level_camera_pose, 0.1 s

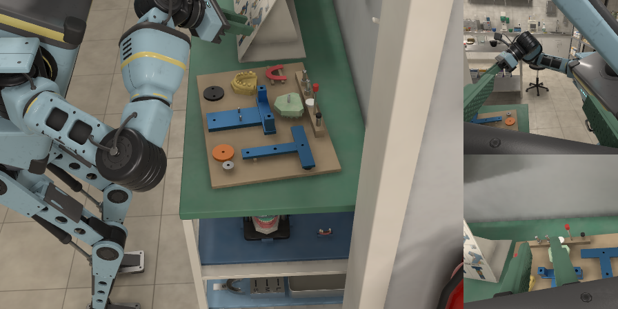R -18 673 1062, 76 53 39, 35 17 -92, 24. L -181 541 1382, -12 7 -99, -97 18 13, 110. Camera 990, -4 70 71, 100 6 0
R496668516576553539535517408024 L455635595488507401403518513110

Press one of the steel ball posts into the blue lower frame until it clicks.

R504676521576553537535514408024
